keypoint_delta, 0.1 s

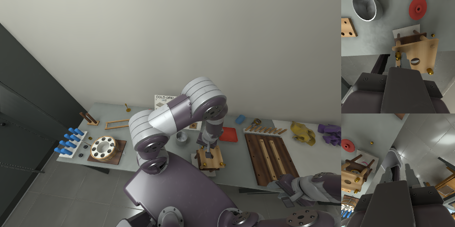R 471 625 23, 0 100 0, 60 0 -80, 38. L 191 687 244, 0 100 0, 93 0 -37, 17. Base. Head 39 54. Camera 961, 0 81 58, 100 0 0

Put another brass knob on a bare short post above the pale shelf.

R500500500 L500507500485499507516499494 B500500500 E499500
